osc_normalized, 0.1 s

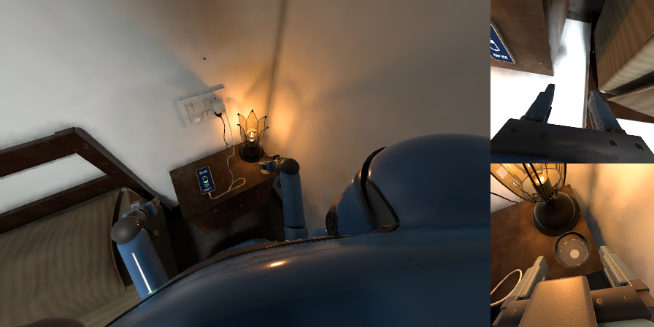R 489 -315 712, 64 -4 -77, -6 -100 0, 94. L 461 270 757, 67 6 -74, -9 100 0, 59. Base. Camera 95 -25 1426, 51 -20 -84, -36 -93 0

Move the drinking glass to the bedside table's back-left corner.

[0.034, 0.001, -0.038, 0.000, 0.000, 0.000, -0.99, 0.000, 0.000, 0.000, 0.000, 0.000, 0.000, -0.25, 0.000, 0.000, 0.000]
